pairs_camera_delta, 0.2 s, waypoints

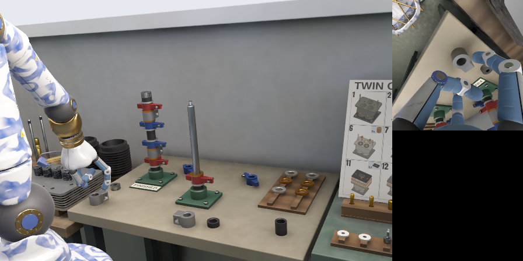R -287 158 1098, 16 86 49, 31 -52 80, 50, tips 0 29 102, 31 17 146, -31 18 147. Base. Camera 1268, -9 -96 -28

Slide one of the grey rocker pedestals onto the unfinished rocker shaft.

position x=+1 y=+16 z=+4 grip=+1 thumb thumb_x=+0 thumb_y=+0 thumb_z=+0 index index_x=+0 index_y=+0 index_z=+0 middle middle_x=+0 middle_y=-1 middle_z=+1 | base forward=+0 left=+0 turn_left=+0.0
